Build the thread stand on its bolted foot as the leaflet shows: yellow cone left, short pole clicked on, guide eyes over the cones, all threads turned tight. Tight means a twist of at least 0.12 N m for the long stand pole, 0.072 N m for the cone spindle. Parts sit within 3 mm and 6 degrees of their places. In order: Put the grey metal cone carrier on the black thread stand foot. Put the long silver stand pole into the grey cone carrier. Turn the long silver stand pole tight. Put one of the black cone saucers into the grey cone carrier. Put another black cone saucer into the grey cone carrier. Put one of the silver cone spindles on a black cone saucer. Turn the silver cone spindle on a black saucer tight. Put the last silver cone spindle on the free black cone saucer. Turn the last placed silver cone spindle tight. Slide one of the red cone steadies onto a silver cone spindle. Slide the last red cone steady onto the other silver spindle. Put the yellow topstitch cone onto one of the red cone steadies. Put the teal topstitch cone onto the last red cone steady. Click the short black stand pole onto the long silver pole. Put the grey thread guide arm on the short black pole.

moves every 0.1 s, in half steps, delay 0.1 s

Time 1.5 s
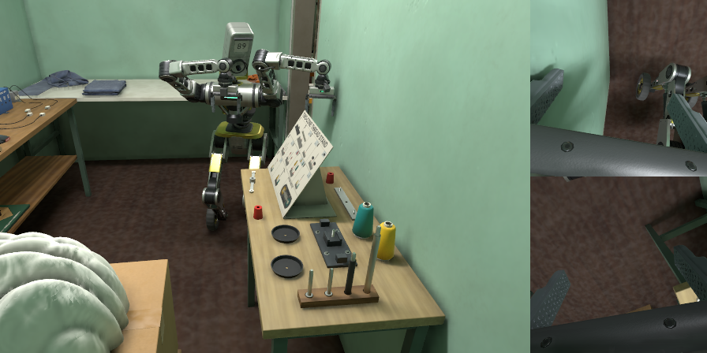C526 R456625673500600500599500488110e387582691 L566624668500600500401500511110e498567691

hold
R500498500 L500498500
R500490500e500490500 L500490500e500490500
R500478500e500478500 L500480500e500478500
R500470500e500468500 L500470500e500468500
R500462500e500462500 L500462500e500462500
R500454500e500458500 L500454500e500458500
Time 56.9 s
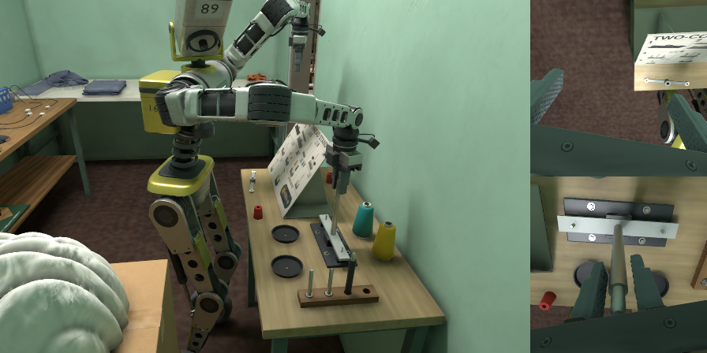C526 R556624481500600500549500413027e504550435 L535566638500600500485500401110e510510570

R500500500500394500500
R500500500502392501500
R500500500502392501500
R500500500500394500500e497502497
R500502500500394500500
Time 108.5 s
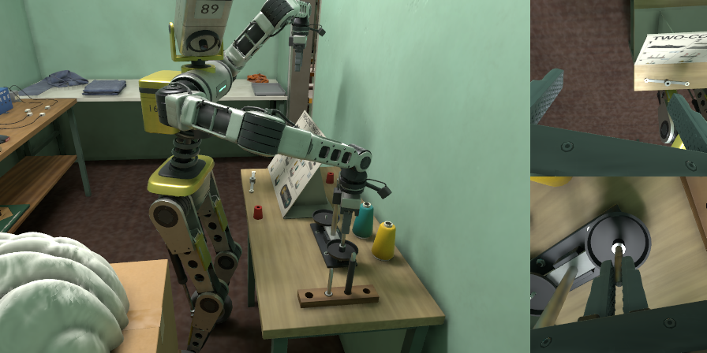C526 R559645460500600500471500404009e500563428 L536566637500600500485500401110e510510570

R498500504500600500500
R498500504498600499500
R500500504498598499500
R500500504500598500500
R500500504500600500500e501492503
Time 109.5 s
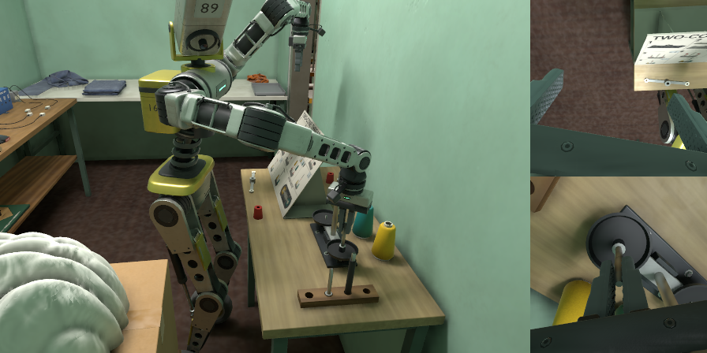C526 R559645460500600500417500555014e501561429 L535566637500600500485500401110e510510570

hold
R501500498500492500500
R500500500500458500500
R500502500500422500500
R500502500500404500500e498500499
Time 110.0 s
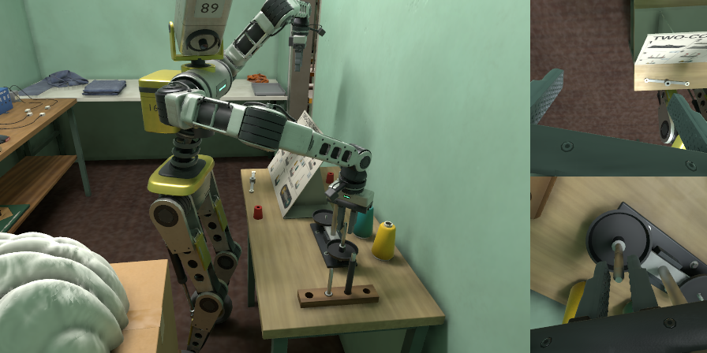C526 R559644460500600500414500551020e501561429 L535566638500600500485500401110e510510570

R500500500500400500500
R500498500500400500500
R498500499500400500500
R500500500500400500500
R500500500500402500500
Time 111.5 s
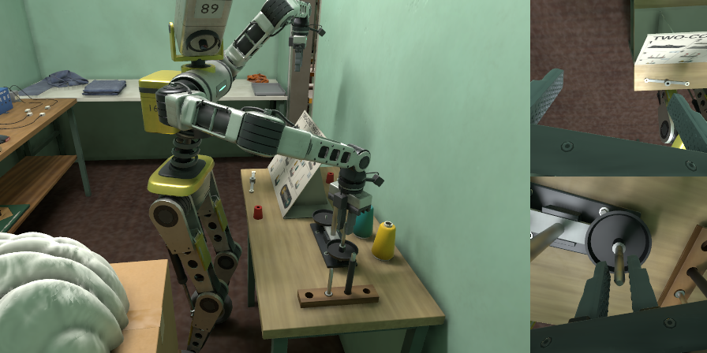C526 R559644460500600500565499424020e500564428 L535566638500600500485500401110e510510570

R500500500500402500500
R500500500499408502500
R500500500499442502500
R500500500502480501500
hold
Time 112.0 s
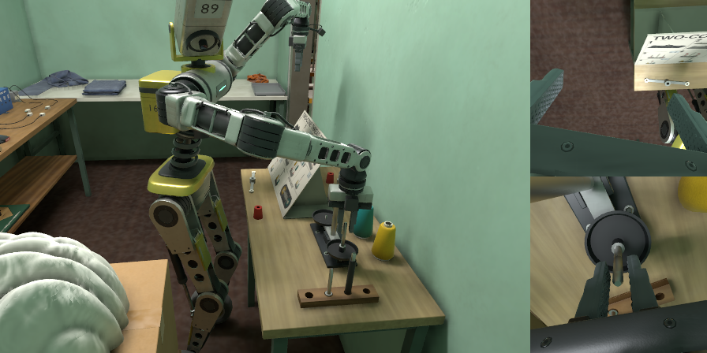C526 R559644460500600499600500494020e500565428 L535566638500600500485500401110e510510570

R500500500500500500480
hold
hold
hold
R502500501500508500500
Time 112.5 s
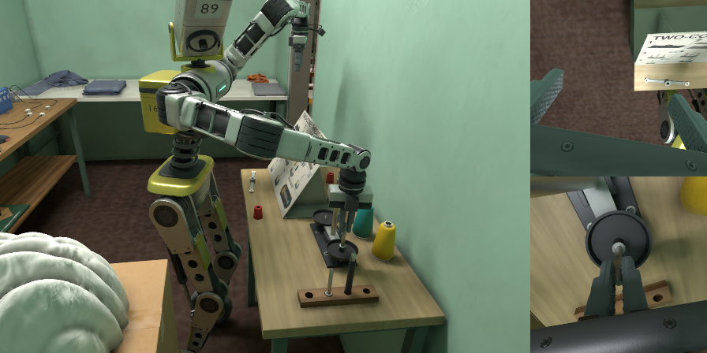C526 R559644460500600500600500496009e500565428 L535566638500600500485500401110e510510570

R502500501500542500500e504492502
R502500501500580500500
R502500501500596500500
R502500501500600500500
R500500500500600500500
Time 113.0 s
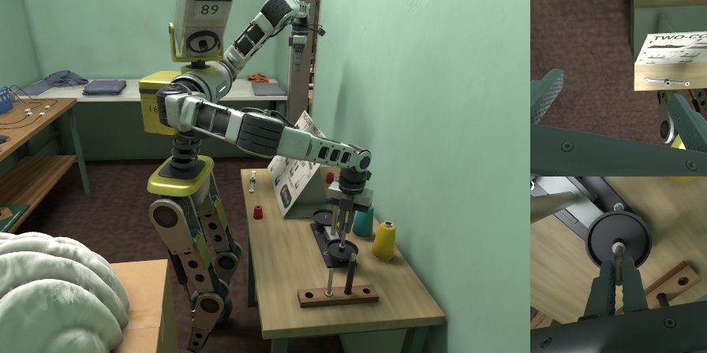C526 R559644460500600500586500449009e500564428 L535566638500600500485500401110e510510570

R500500500500600500500
R500500500500600500500
R500500500500598500500e504492502
R499500502500598500500
R499500502500600500500
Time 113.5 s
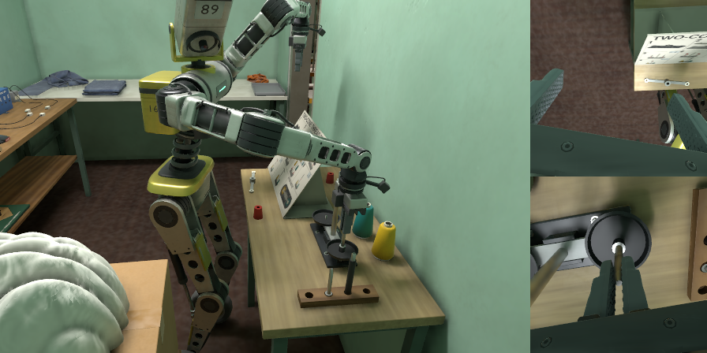C526 R559645460500600500509500400009e500563428 L535566638500600500485500401110e510510570

R499500502500600500500
R499500502500600500500
R501500503500598500500
R501500503500598500500e502492505
R501500503500600500500
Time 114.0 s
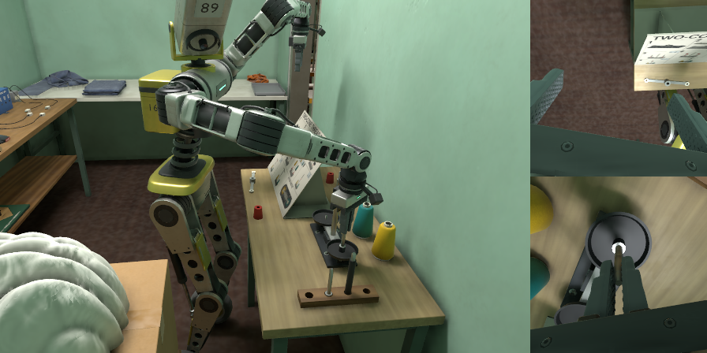C526 R559645460500600500425500434009e500563428 L535566637500600500485500401110e510509570

R501500503500600500500
R501500503500598500500
R501498503500598500500
R501498503500600500500
R503498503500594500511e506488507
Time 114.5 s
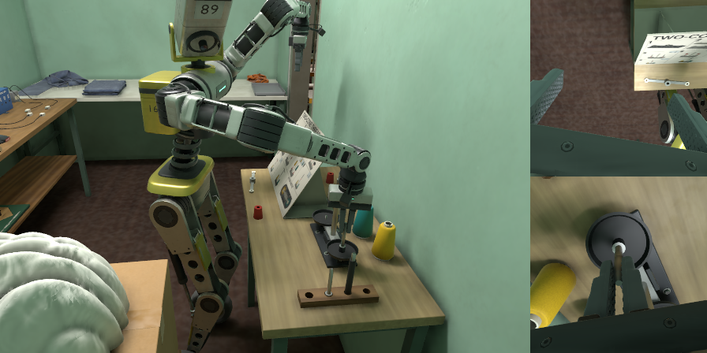C526 R559645460500600500402500522009e500561428 L535566637500600500485500401110e510510570

R503498503500558500500
hold
R503498503500502500500
hold
hold
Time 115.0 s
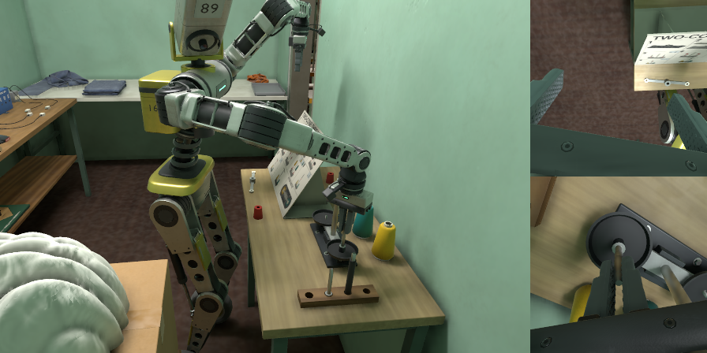C526 R559645460500600500422500563009e501560429 L535566637500600500485500401110e510510570

hold
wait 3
R498502499
hold
hold
hold
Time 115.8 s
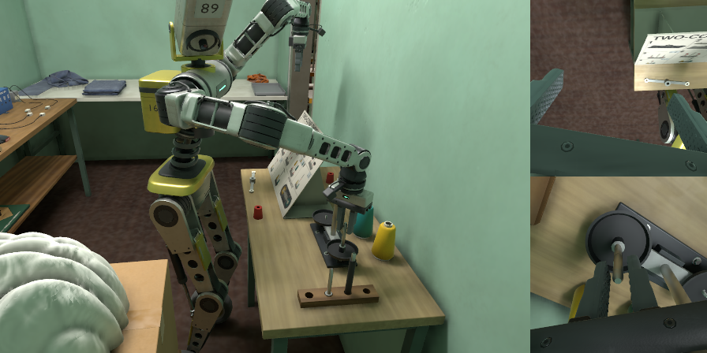C526 R559645460500600500422500562020e501560429 L535566638500600500485500401110e510510570

R500500500500460500500
R500500500500418500500
R500500500500404500500
R500500500500402500500
R500500500500402500500
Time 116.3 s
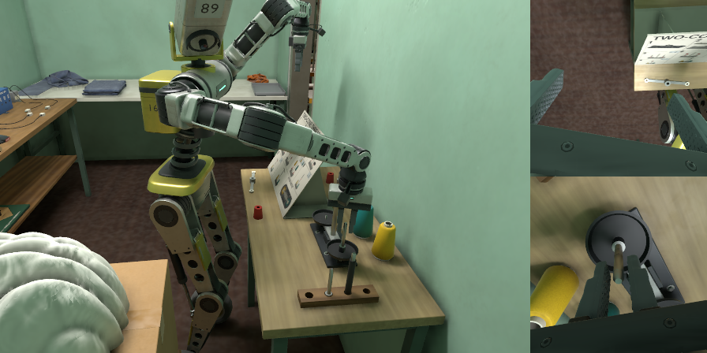C526 R559645460500600500400500510020e501561429 L535566638500600500485500401110e510510570

R500500500500404500500
R500500500500404500500
R500500500500402500500
R500500500500402500500
R501500498500404500500e499498502
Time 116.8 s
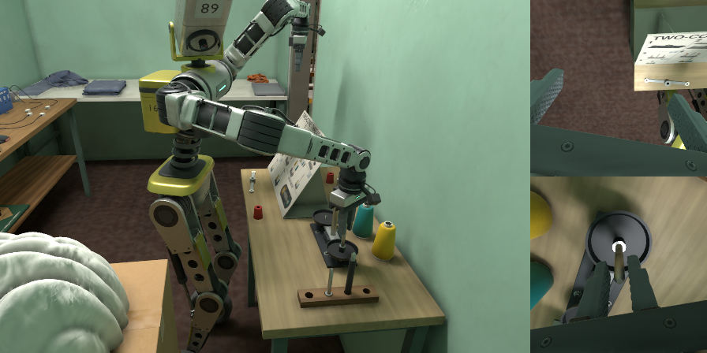C526 R559645460500600500432500426020e500563428 L535566638500600500485500401110e510510570

R501500498500404500500
R500500500500402500500
R500500500500402500500
R500500500500402500500
R500500500500404500500
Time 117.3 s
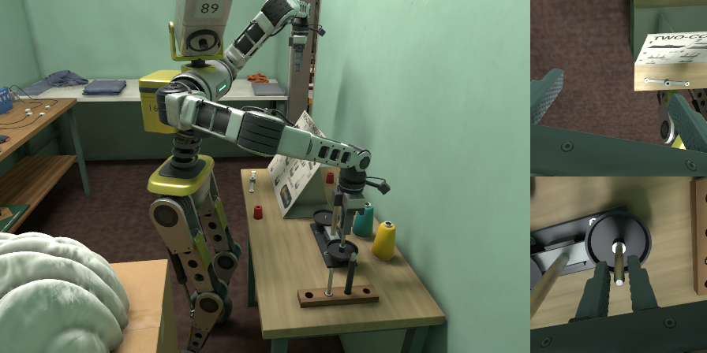C526 R559645460500600500518500402020e500563428 L535566638500600500485500401110e510510570

R500500500500410500500
R500500500500444500500
R500500500500480500500
hold
R500500500500500500480
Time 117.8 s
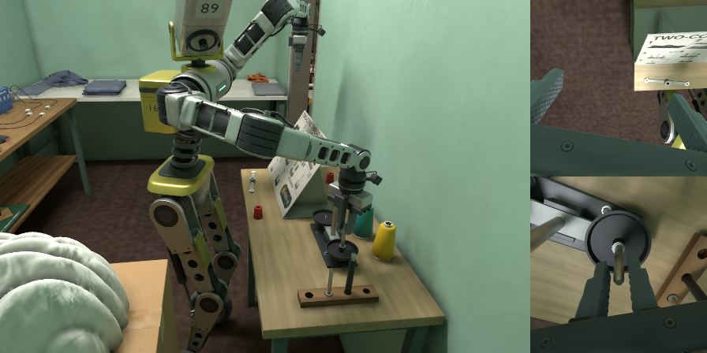C526 R559645460500600500565500424020e500564428 L535566638500600500485500401110e510510570

hold
hold
hold
R500500500500508500500
R500500500500542500500e504494502
R500500500500578500500
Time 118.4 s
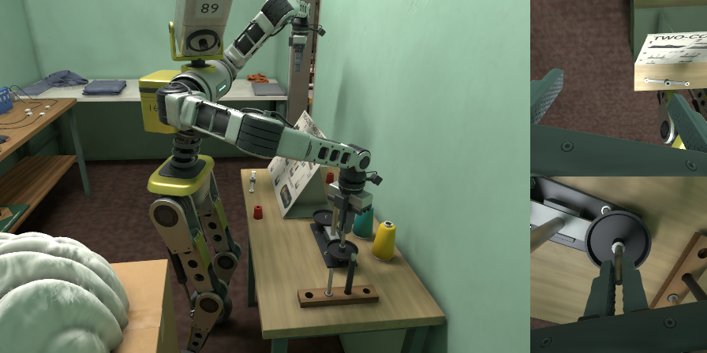C526 R559645460500600500563500423009e500564428 L535566638500600500485500401110e510510570

R500500500500594500500
R500500500500596500500
R499500502500596500500
R499500502500598500500e503492503 Le500500500
R499500502500598500500
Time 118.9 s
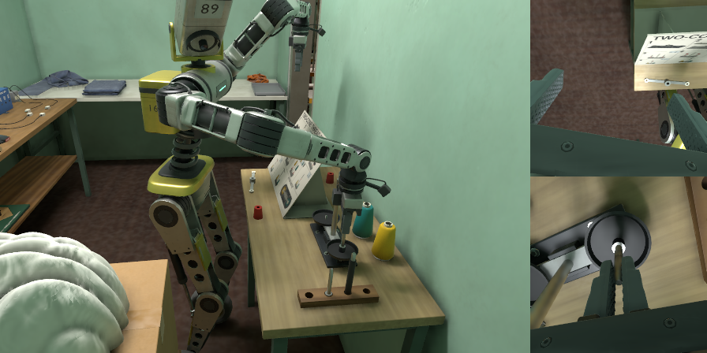C526 R559645460500600500485500401009e500564428 L535566638500600500485500401110e510510570

R499500502500596500500
R499500502500596500500
R502500501500598500500
R502500501500598500500
R500500500500598500500e501488503
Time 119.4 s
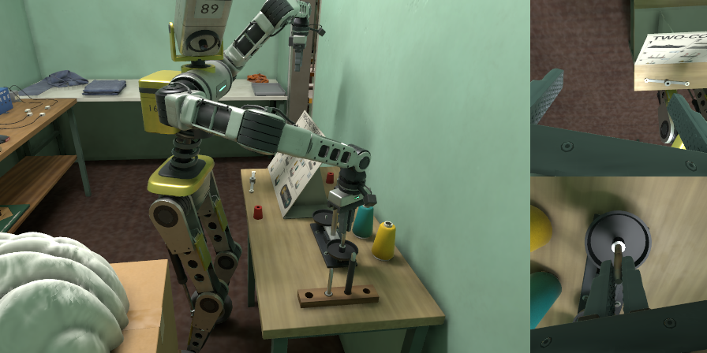C526 R559645460500600500412500452009e500562428 L535566638500600500485500401110e510510570

R500500500500598500500
R500500500500598500500
R500500500500598500500
R500500500500592500500
R500500500500556500500
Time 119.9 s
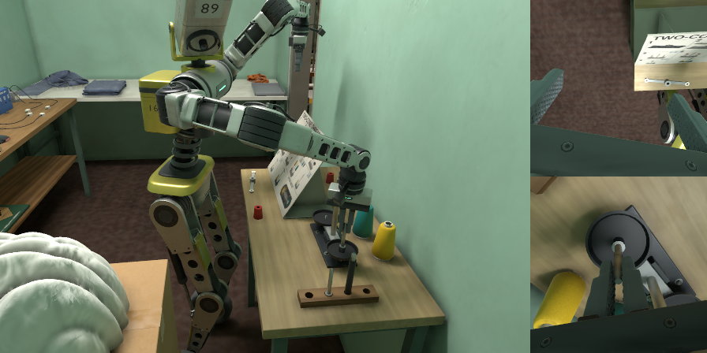C526 R559645460500600500409500541009e501561429 L535566638500600500485500401110e510510570

R500500500500520500500
hold
hold
R500500500500500500521
hold
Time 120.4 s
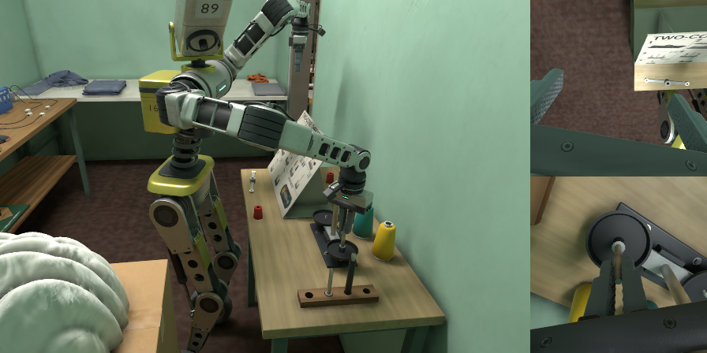C526 R559645460500600500422500562009e501561429 L535566638500600500485500401110e510510570

hold
hold
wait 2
R500500500500456500500
R500500500500412500500
R500500500500398500500
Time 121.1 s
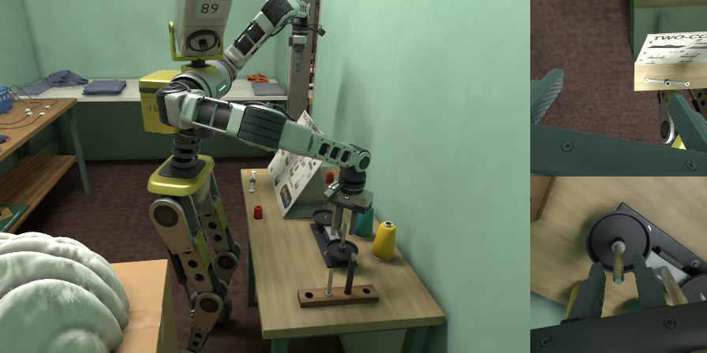C526 R559645460500600500414500552030e501561429 L535566638500600500485500401110e510510570

R500500500499398502500
R500500500500396500500
R500500500500396500500e498500499
R498500499500396500500
R500500500500396500500
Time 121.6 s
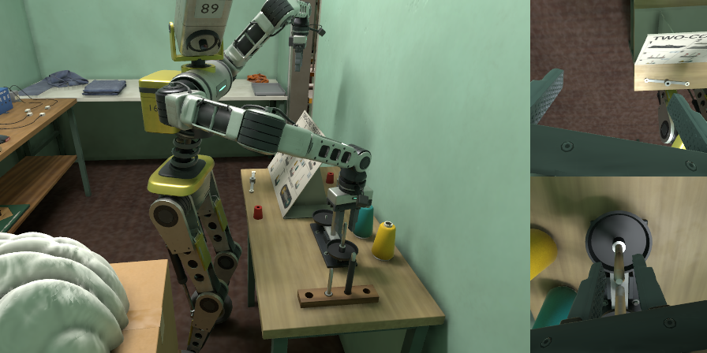C526 R559645460500600500409500458030e500562428 L535566638500600500485500401110e510510570

R500500500500396500500
R500500500500398500500
R500500500500398500500e498500499
R500500500500404500500
R500500500500440500500
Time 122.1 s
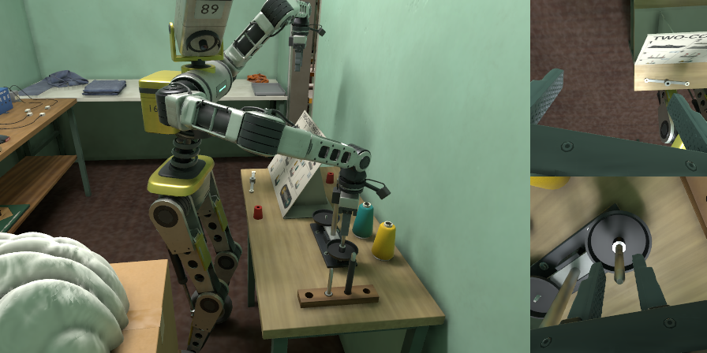C526 R559645460500600500484500401030e500563428 L535566638500600500485500401110e510510570

R500502500500478500500
hold
R500500500500500500470
hold
hold
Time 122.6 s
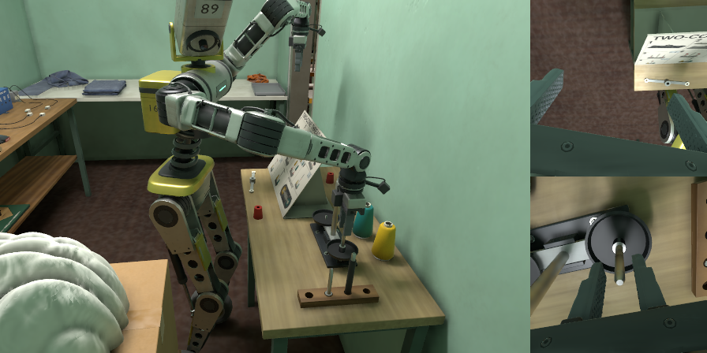C526 R559645460500600500512500401016e500564428 L535566638500600500485500401110e510510570

hold
R500500500500508500500
R500500500500544500500
R499500502500584500500
R499500502500602500500e501492503 Le500500500
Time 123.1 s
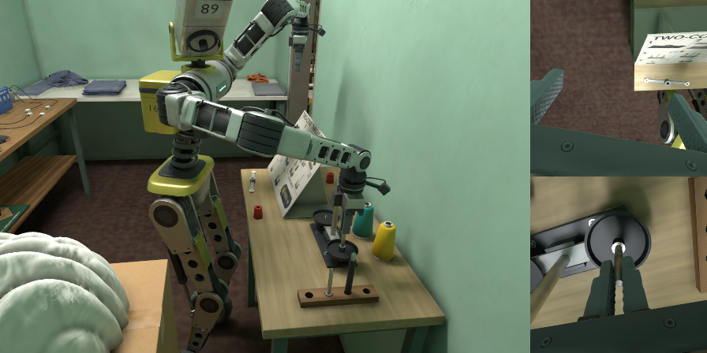C526 R559645460500600500498500400009e500564428 L535566638500600500485500401110e510510570

R499500502500604500500
R502500501500602500500
R502500501500604500500
R502500501498604499500
R500500500498604499500
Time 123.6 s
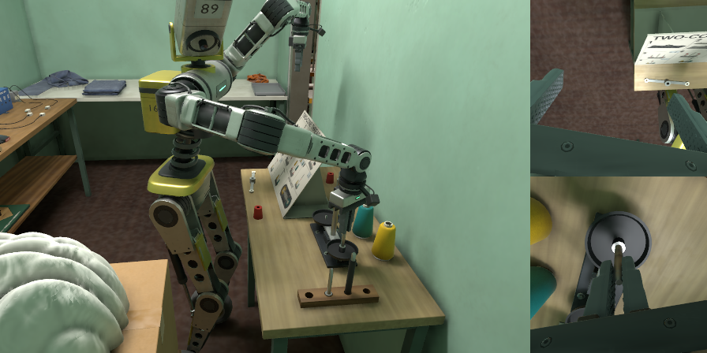C526 R559645460500600500416500445010e500563428 L535566638500600500485500401110e510510570

R500500500500604500500e503492503
R500498500500604500500
R500498500500604500500
R500500500500598500500
R500500500500562500500
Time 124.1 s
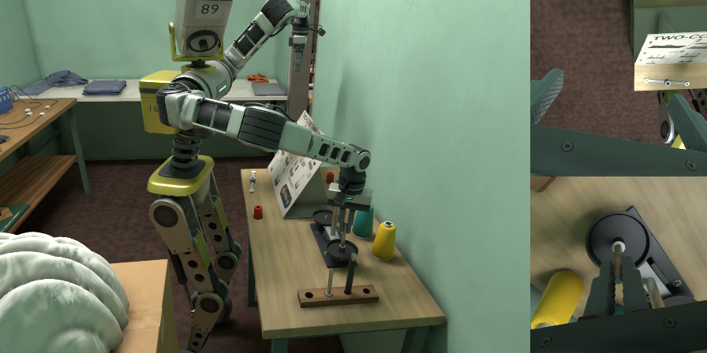C526 R559645460500600500408500539010e501561429 L536566638500600500485500401110e510510570

hold
hold
hold
R500500500500500500521
hold
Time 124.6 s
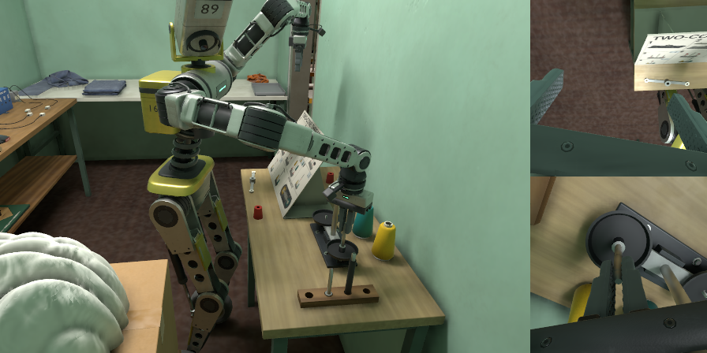C526 R559645460500600500422500562009e501561429 L536566638500600500485500401110e510510570

hold
hold
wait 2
R500484500
R500468500
R497458497500492500500
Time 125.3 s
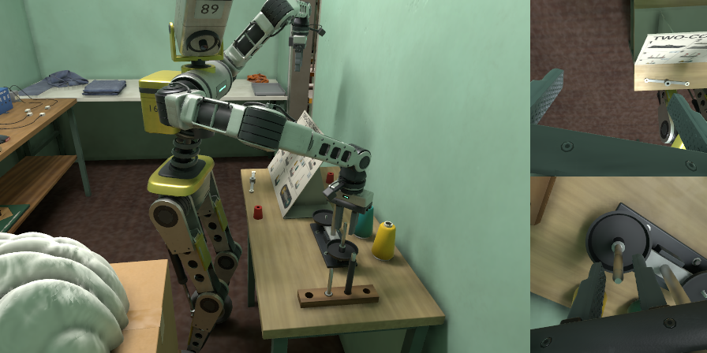C526 R559644460500600500422500562030e501560429 L536566638500600500485500401110e510510570

R495460491500482500500
R494474484500472500500
R490492478500464500500
R487500475500462500500e488492488
R490502474500462500504e488494488
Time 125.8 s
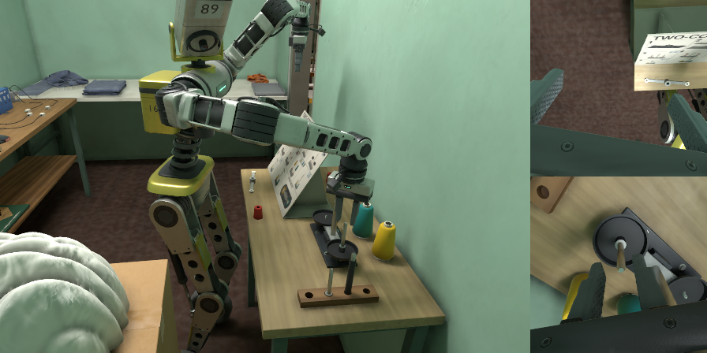C526 R558636457500600500411500545030e497557425 L535566638500600500485500401110e510510570

R490502474500462500500e485504485
R490504474500462500500
R488504473499462502500
R489504476499462502500
R489504476500462500500
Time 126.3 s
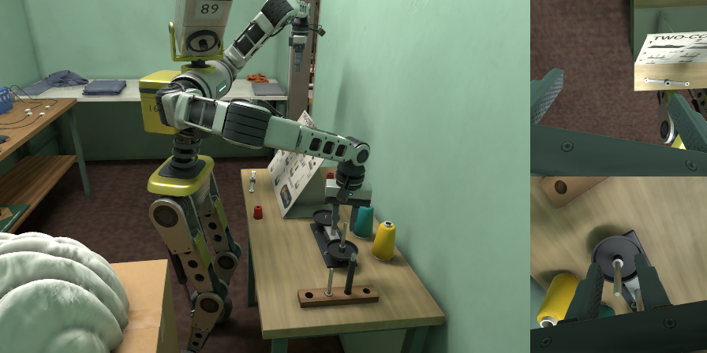C526 R555636450500600500401500510034e493557421 L535566638500600500485500401110e510510570

R490504474500462500500
R490504474500462500500
R490504474500462500500
R490502474500462500500
R490502474500462500500
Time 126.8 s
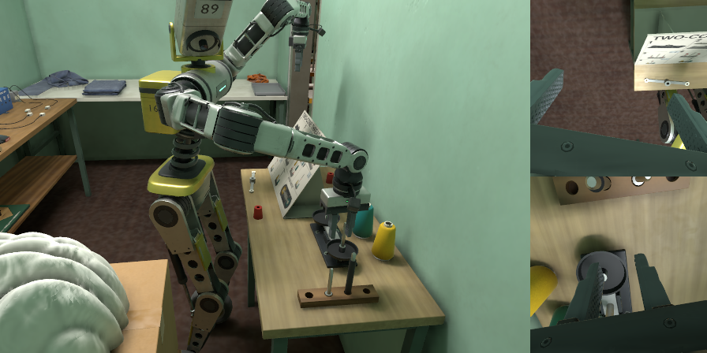C526 R552637443500600500403500474034e488558418 L535566638500600500485500401110e510510570

R490504474500462500500
R491504475500460500500
R491504475500462500500
R491506475500462500500
R490506472500462500500
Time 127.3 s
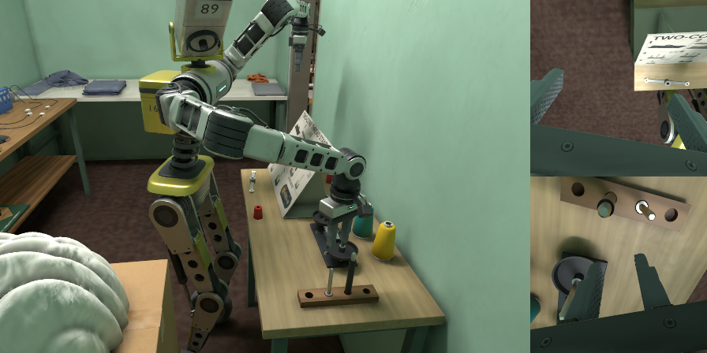C526 R549638436500600500419500441034e484560415 L535566638500600500485500401110e510510570

R490506472500462500500e490500493
R491508475500462500500e492500494
R491508476500462500500e492504494
R491512476500462500500e492506494
R492514477500462500500e487506494
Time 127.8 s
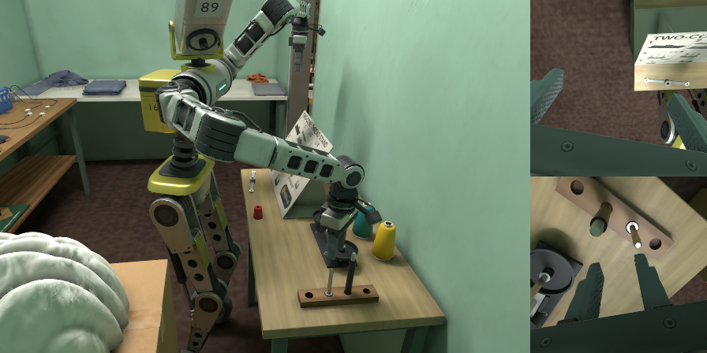C526 R546640428500600500446500416034e481560413 L535566638500600500485500401110e510509570

R493514480500462500500e491504496
R495514482500466500500
R497512488500476500500
R496510494500486500500
R499506497500492500500
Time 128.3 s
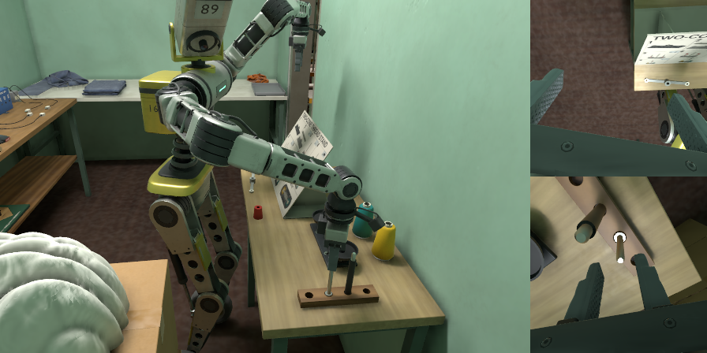C526 R545644423500600500475500403034e479562412 L535566638500600500485500401110e510510570

hold
hold
hold
hold
R500510500
R500526500
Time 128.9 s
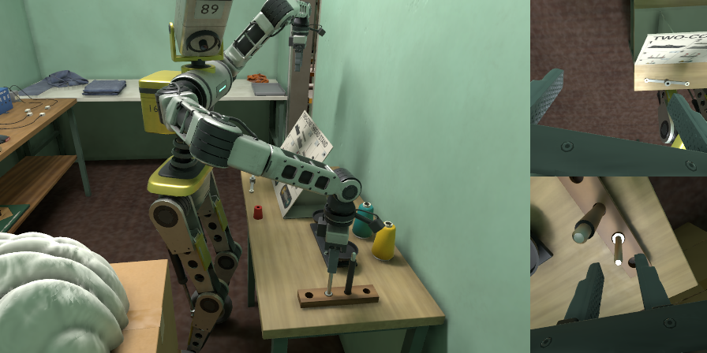C526 R544645423500600500479500402034e479562412 L535566638500600500485500401110e510510570

R500546500
R500562500
R500568500
R500562500
R500546500
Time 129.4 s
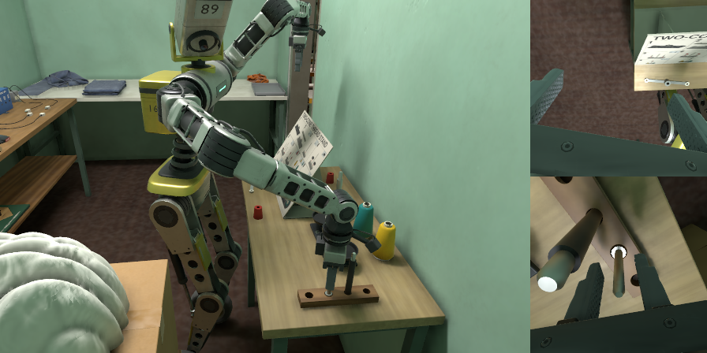C526 R544660423499600500479500402034e482568414 L535566638500600500485500401110e510510570

R500530500
R500514500
hold
hold
hold
R500500500500500500466
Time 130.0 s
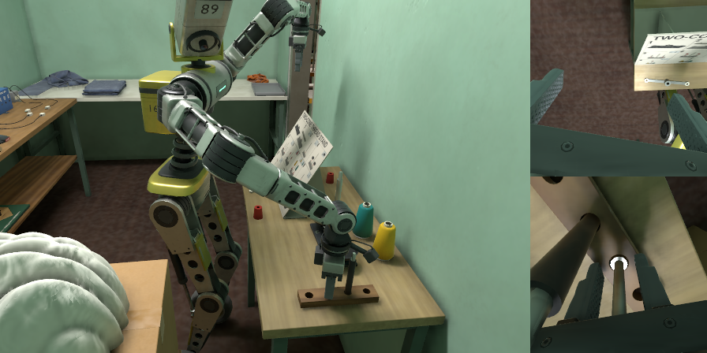C526 R545665423500600500479500402034e484572415 L535566638500600500485500401110e510510570

hold
hold
hold
R500492500
R500478500
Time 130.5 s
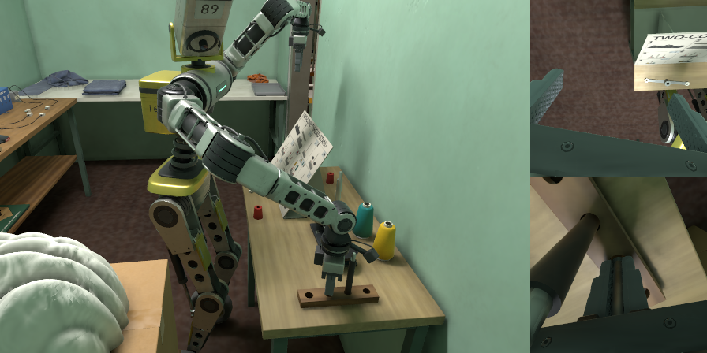C526 R545665423500600500479500402010e484572415 L535566638500600500485500401110e510510570

R498460504498496499500
R497442512500490500500
R492434534500482500500
R486434564500470500500e487464490
R481440585500464500500e494466498
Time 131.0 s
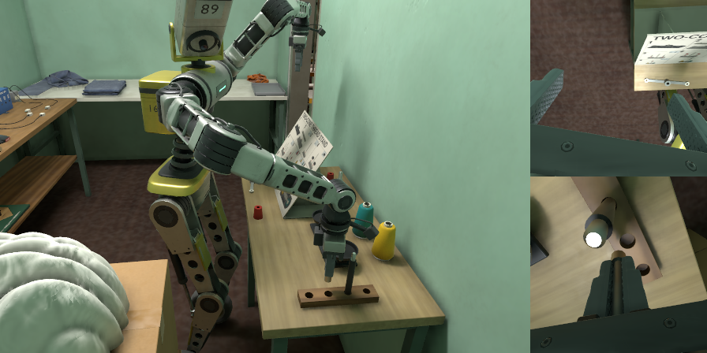C526 R543651428500600499489499401010e481566413 L535566637500600500485500401110e510510570

R480448592502462501500e507470505
R480454596501462503500e512478507
R481456601499462502500e524484515
R485460605500462500500e533480521
R488464604502464501500e540480528
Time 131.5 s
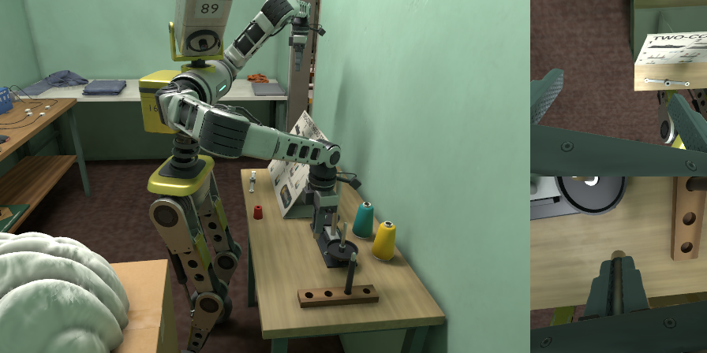C526 R538638455500600499525499403010e483558414 L535566638500600500485500401110e510510570

R490464604502464501500e546480535
R494468604500462500500e554484545
R498472606500462500500e558482553
R503476608502462501500
R517486603502464501500
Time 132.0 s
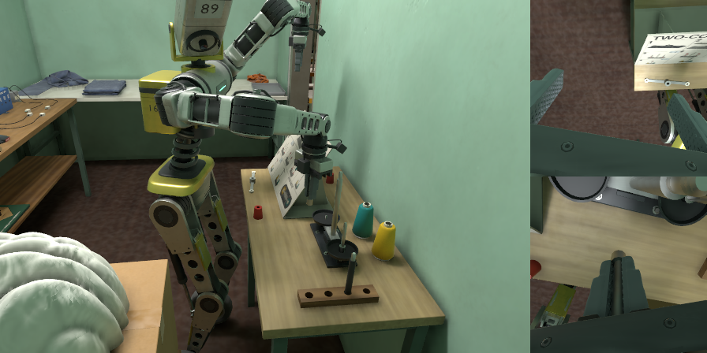C526 R536629484500600499558499418010e496553425 L535566638500600500485500401110e510510570

R530498591500466500500
R545518567500466500500
R559542534502468501500
R560562506503472499500
R551578487501476498500
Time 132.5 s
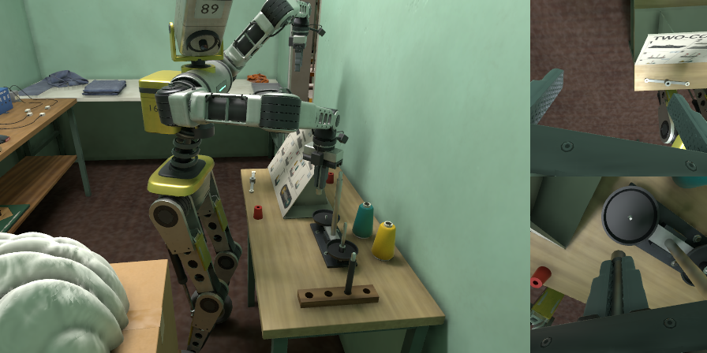C526 R548634502499600500581501441010e510557443 L535566638500600500485500401110e510510570

R536574483499484497500
R519554486
R508530492501498498500
R502512496
hold
